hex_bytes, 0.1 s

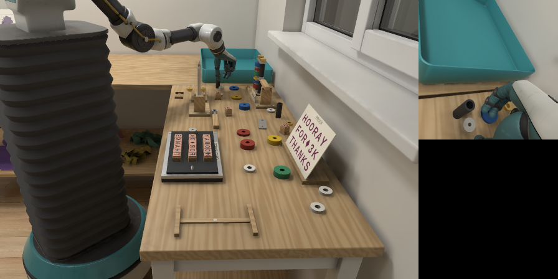R 68 409 1389, 0 100 0, 64 0 77, 34, tips 15 22 125, 24 71 125, 7 71 125, -10 40 66, -22 39 59. Base. Camera 473, 1 46 89, 100 -2 0

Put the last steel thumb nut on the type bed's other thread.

8188118287FC8047F4A59800800800800800800800800800800800800800800800800800800
